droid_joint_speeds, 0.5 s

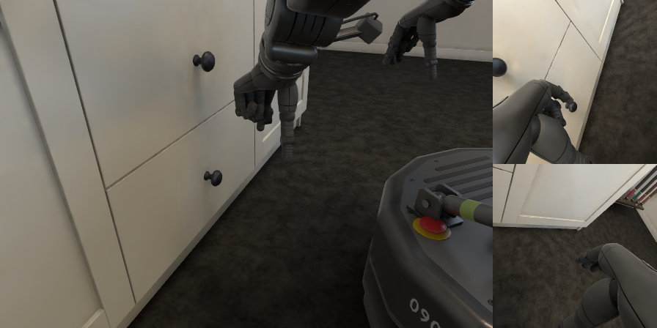R joints 13 4 -52 120 -38 -81 46, 366 6 386, 0 0 -100, 100 0 0, 96, tips 15 -12 123, 21 106 124, 4 106 125, -13 107 122, -28 104 102. L joints -31 29 11 124 15 -27 16, 274 342 330, 0 1 -100, -100 2 0, 66, tips 15 10 124, 15 -99 125, 6 -43 75, -10 -40 66, -22 -39 60. Torso joints 10. Camera -183 545 568, 82 -28 -50, -34 -94 -2

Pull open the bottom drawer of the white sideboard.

[-0.14, 0.28, 0.06, 0.25, 0.08, 0.04, 0.04, 0.00, 0.000, 0.000, 0.000, 0.000, 0.000, 0.000, 0.000, 0.000, 0.000, 0.000, 0.000, 0.000, 0.000, 0.000, 0.000, 0.36, 0.12, -0.27, -0.27, -0.32, -0.01, -0.31, 0.63, 0.000, -0.033, 0.001, 0.000, 0.025, 0.001, 0.000, 0.000, 0.000, 0.000, 0.000, 0.000, 0.000, 0.000, 0.000, 0.000]
